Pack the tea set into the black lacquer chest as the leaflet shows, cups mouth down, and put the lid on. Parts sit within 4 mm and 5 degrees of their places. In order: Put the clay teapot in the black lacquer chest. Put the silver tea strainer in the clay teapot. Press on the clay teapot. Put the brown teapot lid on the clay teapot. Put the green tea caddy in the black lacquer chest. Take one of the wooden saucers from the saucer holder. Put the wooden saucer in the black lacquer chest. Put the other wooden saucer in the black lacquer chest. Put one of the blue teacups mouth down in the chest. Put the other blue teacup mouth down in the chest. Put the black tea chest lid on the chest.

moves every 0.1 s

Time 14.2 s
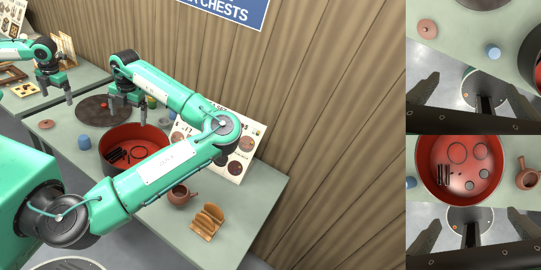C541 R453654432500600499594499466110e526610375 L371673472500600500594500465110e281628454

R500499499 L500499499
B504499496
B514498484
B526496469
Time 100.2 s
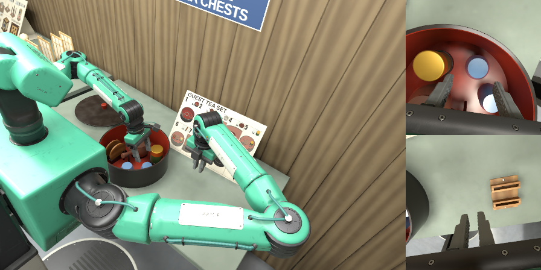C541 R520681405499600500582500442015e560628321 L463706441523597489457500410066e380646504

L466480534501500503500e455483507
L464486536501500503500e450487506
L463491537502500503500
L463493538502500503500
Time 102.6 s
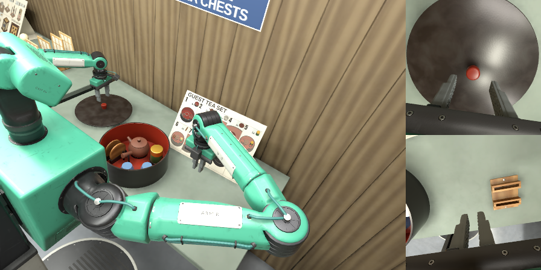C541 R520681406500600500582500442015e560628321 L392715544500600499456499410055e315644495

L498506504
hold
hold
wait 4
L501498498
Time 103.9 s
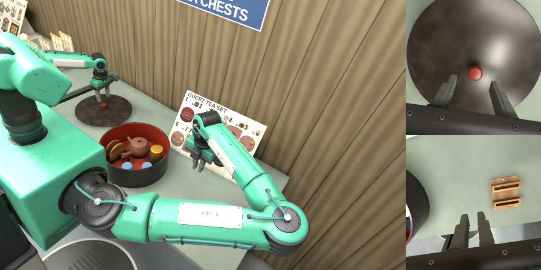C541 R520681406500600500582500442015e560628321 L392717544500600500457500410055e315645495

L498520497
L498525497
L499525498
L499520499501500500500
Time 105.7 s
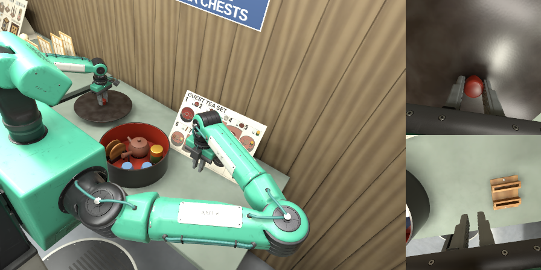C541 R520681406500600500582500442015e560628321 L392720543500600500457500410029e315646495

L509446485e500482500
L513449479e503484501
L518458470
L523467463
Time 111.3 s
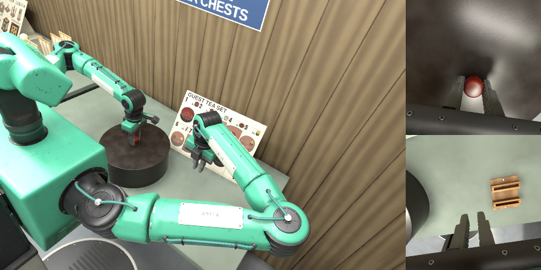C541 R520681406500600500582500442015e560628321 L452703454500600500457500410029e376636504

hold
hold
hold
L498497499
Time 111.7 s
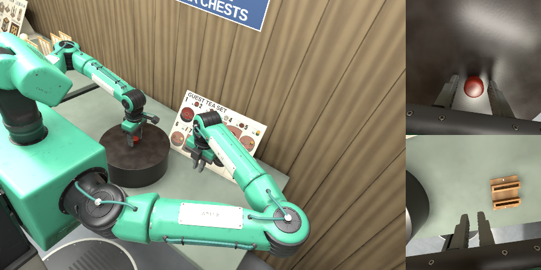C541 R520681406500600500582500442015e560628321 L453703454500600500457500410049e376636504

L498486499
L497474501
L490463506
L482460512
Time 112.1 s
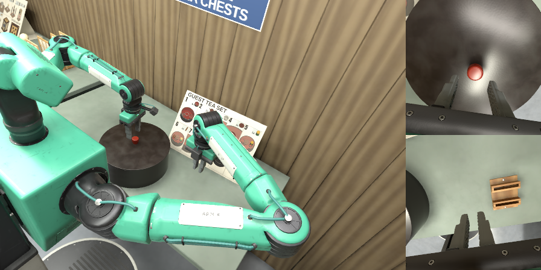C541 R520681406499600500582500442015e560628321 L450691456500600500457500410049e373631504

L471468520
L462478527e449493502
L458483531e445495499
L459485531e447498496
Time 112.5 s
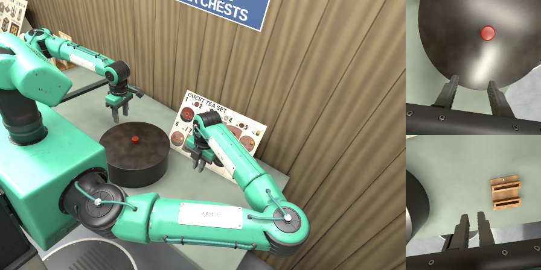C541 R520681406500600500582500442015e560628321 L434681467500600500457500410049e352627504

L463488527
L470494522500500501500
L480501514
L489506508
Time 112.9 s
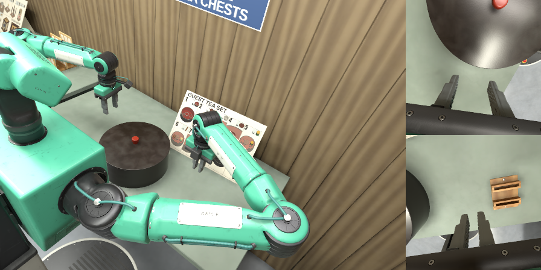C541 R520681406500600500582500442015e560628321 L423680475500600500457500410049e335629501

hold
L498501500
hold
hold
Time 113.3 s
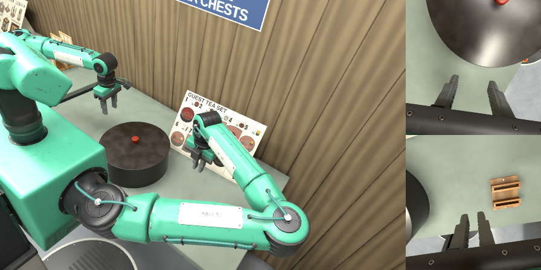C541 R520681406500600500582500442015e560628321 L422681476499600500457500410049e334630501

hold
hold
hold
hold
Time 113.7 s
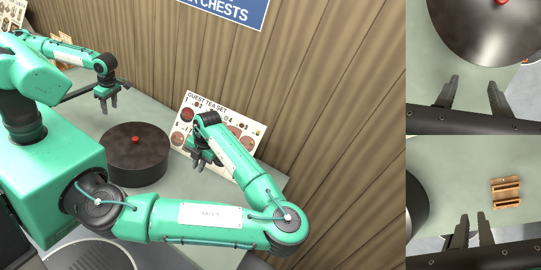C541 R520681406500600500582500442015e560628321 L422681476499600500457500410049e334630501

hold
hold
hold
hold
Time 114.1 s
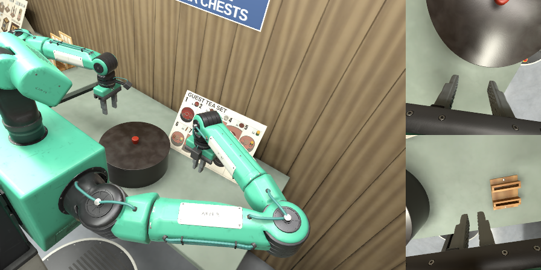C541 R520681406500600500582500442015e560628321 L422681476499600500457500410049e334630501

done
